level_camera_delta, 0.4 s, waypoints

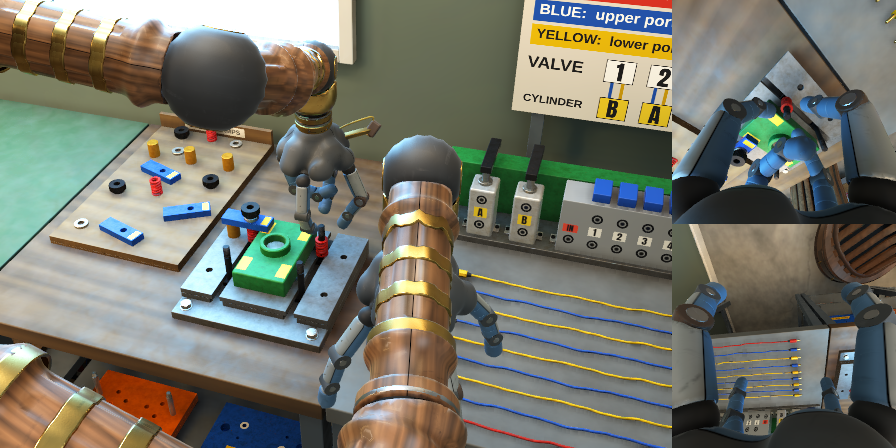R 72 730 658, 0 100 0, -34 0 94, 195, tips 0 -110 179, 109 0 179, 0 109 179, -109 0 179. L -55 832 1111, -1 100 0, 94 1 -33, 0, tips 0 45 179, 30 0 179, 0 26 113, -30 0 179. Base. Camera 952, -2 61 79, 100 3 0

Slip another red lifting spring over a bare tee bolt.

R500500500500500500500 L431469546500492500500t500500500i500500500m500500500r500500500 B500500500
